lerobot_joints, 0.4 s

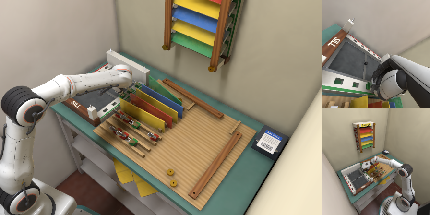R joints 14 19 95 38 56 -117, 718 -21 94, 27 -2 -96, 58 80 14, 8, tips 21 52 176, 34 86 179, 8 77 175, -14 61 79, -31 59 72. Torso joints 347. Base. Camera -129 -638 1034, 64 28 -72, 42 -91 2
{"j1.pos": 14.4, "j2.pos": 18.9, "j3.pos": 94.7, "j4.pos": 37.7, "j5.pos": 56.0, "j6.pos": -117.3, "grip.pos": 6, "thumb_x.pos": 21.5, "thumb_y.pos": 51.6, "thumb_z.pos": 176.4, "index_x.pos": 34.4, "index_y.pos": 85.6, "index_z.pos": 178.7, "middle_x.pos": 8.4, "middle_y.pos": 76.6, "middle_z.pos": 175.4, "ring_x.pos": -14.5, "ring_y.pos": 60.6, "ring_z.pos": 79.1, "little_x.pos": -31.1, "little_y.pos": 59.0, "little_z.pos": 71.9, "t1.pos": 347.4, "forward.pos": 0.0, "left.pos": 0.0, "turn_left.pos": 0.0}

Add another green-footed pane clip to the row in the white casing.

{"j1.pos": 14.6, "j2.pos": 19.6, "j3.pos": 96.2, "j4.pos": 39.9, "j5.pos": 54.5, "j6.pos": -119.5, "grip.pos": 0, "thumb_x.pos": 25.7, "thumb_y.pos": 64.3, "thumb_z.pos": 172.4, "index_x.pos": 31.6, "index_y.pos": 73.0, "index_z.pos": 174.5, "middle_x.pos": 8.4, "middle_y.pos": 76.9, "middle_z.pos": 175.4, "ring_x.pos": -14.4, "ring_y.pos": 60.4, "ring_z.pos": 79.1, "little_x.pos": -30.3, "little_y.pos": 58.5, "little_z.pos": 72.2, "t1.pos": 347.4, "forward.pos": -0.1, "left.pos": 0.0, "turn_left.pos": 0.0}
